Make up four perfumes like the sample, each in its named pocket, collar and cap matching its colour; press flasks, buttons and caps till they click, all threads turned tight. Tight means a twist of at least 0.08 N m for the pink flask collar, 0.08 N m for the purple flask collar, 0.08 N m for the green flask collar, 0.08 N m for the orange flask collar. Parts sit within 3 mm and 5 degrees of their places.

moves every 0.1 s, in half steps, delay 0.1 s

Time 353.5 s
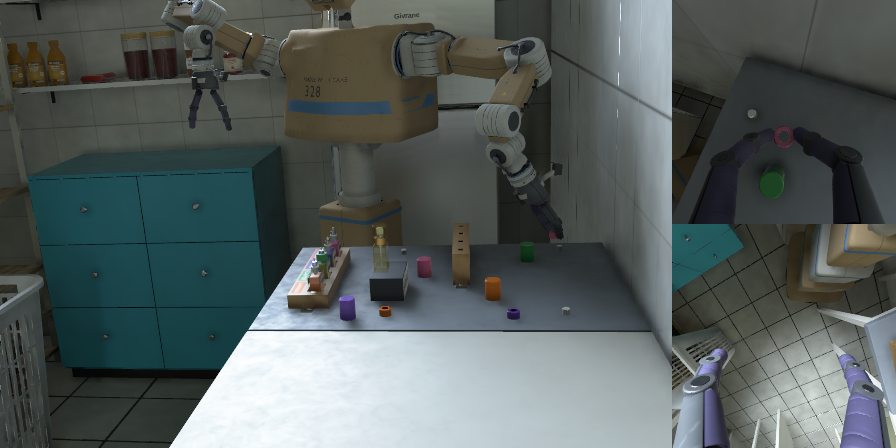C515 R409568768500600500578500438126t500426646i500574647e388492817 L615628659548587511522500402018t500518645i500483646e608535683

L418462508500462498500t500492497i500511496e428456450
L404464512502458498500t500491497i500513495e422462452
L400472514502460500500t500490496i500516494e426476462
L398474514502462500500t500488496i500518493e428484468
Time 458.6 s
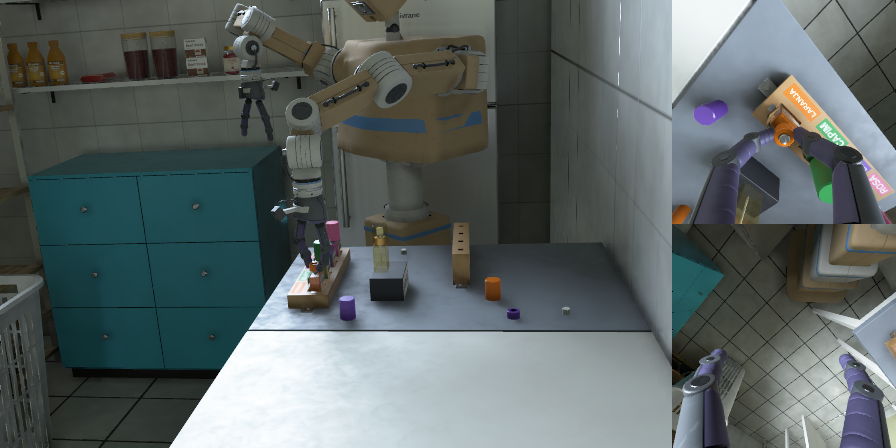C515 R440577772500600500558500418126t500426646i500574647e434502826 L481624618500600500445500584018t500517646i500483647e526535651

L504496504500558500500
L504496504500530500500
hold
hold
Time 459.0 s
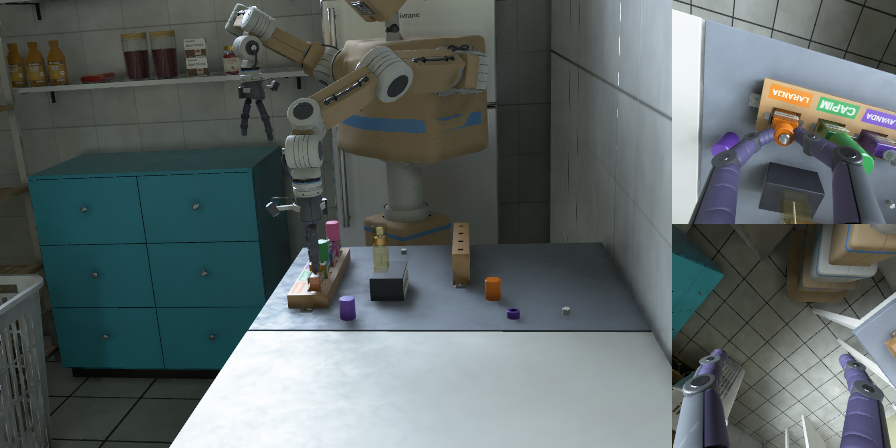C515 R440577772500600500558500418126t500426646i500574647e434502826 L481624618500600500488500599018t500518646i500483647e526532651

L506496504500500502500
hold
hold
Lt500491496i500515494
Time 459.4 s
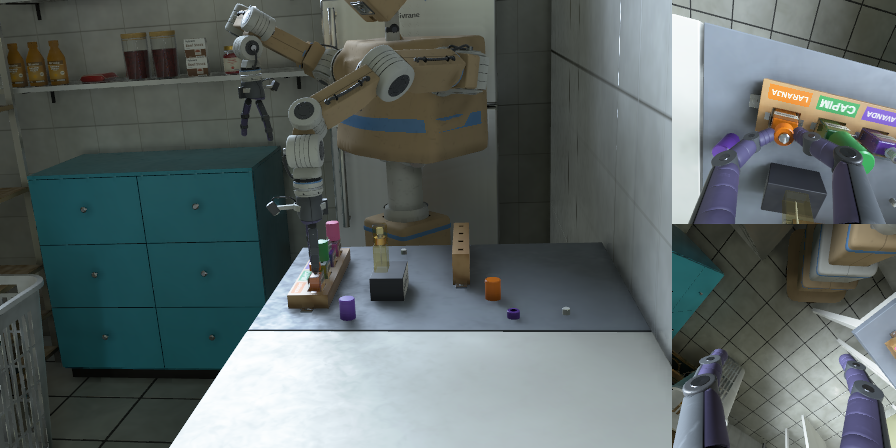C515 R440577772500600500558500418126t500426646i500574647e434502826 L481624618500600500490500599018t500517646i500483647e527532650

L504496504500492500500t500497499i500505499
L504496504500476500500t500501500i500499500
L504498502500454500500t500503500i500497500
L506498502502424500500t500505500i500496499
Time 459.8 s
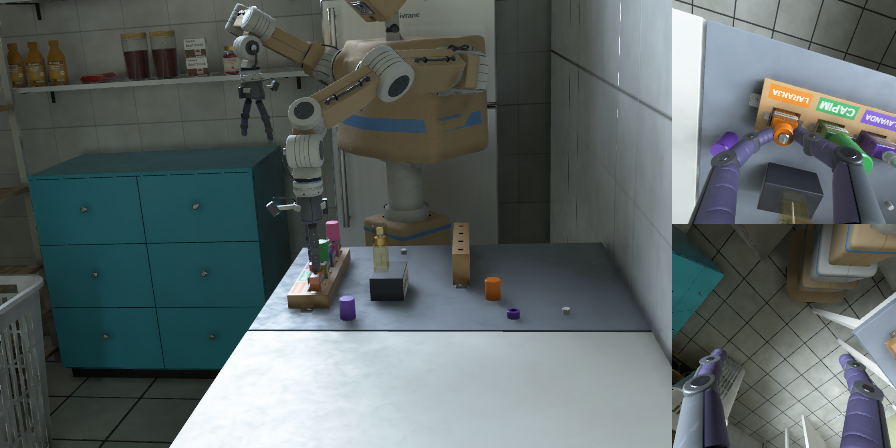C515 R440577772500600500558500418126t500426646i500574647e434502826 L481624619500600500483500599020t500518646i500481647e527532650

L504498502500400500500
L504498502500388500500t500502500i500498500
L504498502500386500500i500498500e480538522
L506498504500386500500i500499500
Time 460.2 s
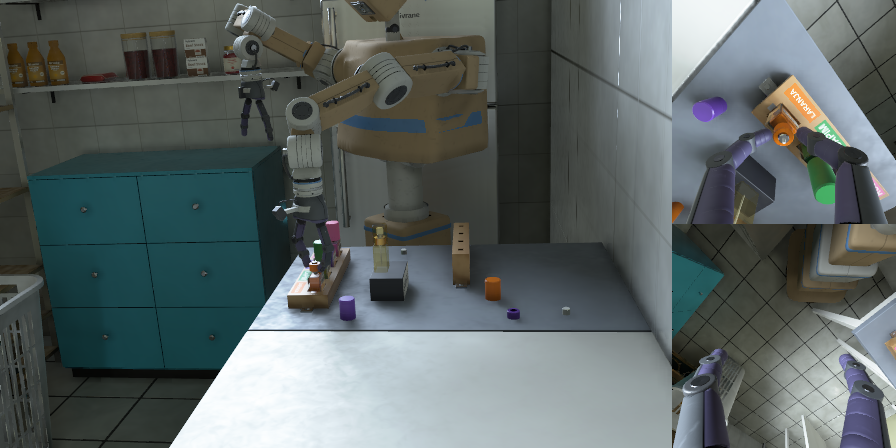C515 R440577772500600500558500418126t500426646i500574647e434502825 L481624618500600500426500567028t500523646i500478647e525536651

L506498504500386500500t500501500
L506496506500384500500
L506496506500386500500e486516516
L506498506500386500500e496506506
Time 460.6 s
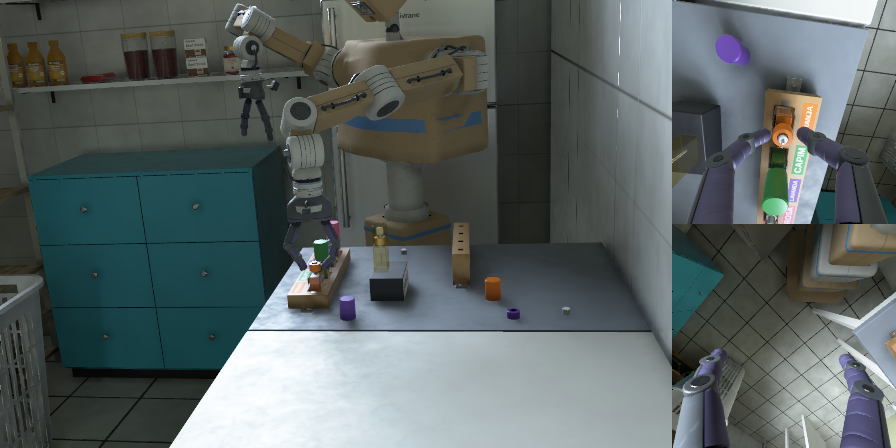C515 R440577772500600500558500418126t500426646i500574647e434502825 L481624618500600500400500490030t500523646i500477647e521543656

L506496504500388500500
L506496502500384500500e496502502
L506498504500384500500e502498496
L508498504500386500500e502500498
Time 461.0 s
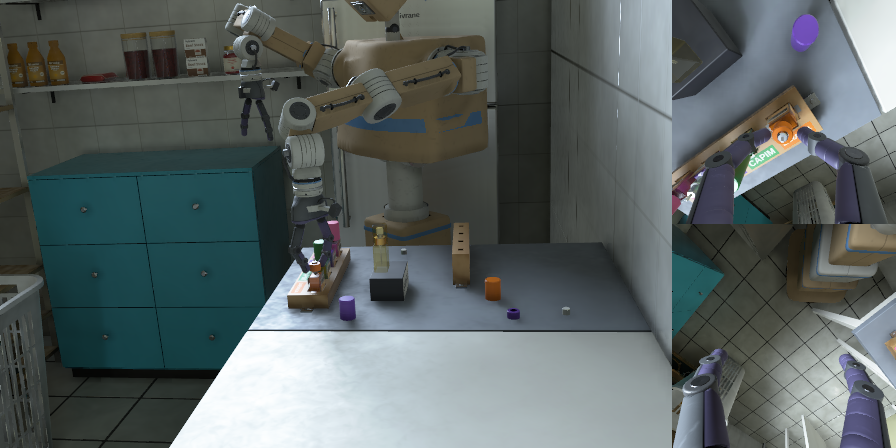C515 R440577773500600500558500418126t500426646i500574647e434502825 L481624618500600500441500420030t500523646i500477647e520544657

L506496504500386500500e498502502
L506496506500386500500e496500500
L506496506500386500500e500500500
L506496504500386500500e498500500
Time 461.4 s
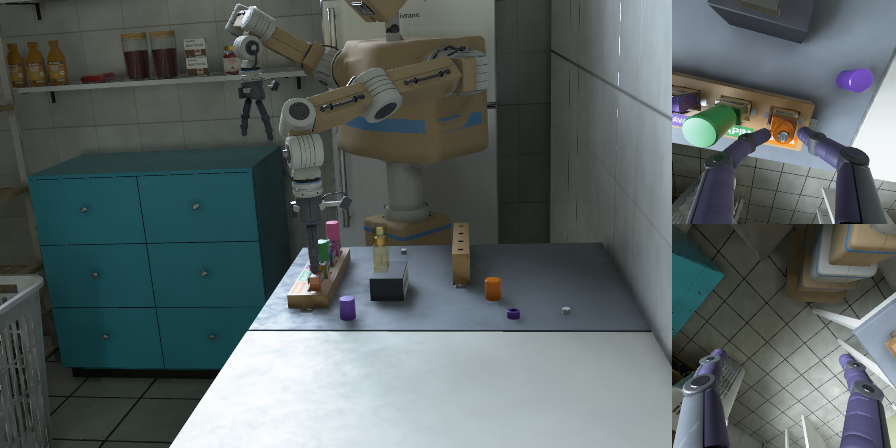C515 R440577773500600500558500418126t500426646i500574647e434502826 L481624618500600500519500402030t500523646i500477647e520544657

L506498504500384500500e500500500
L506496504500386502500e500500498
L508498504500384502500e500506502
L508498504500384500500e498504502
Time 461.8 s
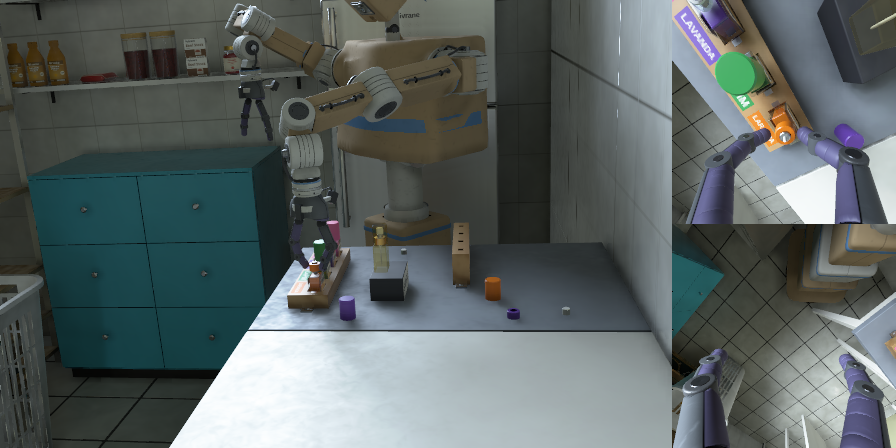C515 R440577772500600500558500418126t500426646i500574647e434502825 L481624618500600500585500448030t500523646i500477647e521543656

L506498504500386500500e498500498
L506496504500384500500e500500500
L506496502500386500500e498502502
L506496504500386502500e500504502
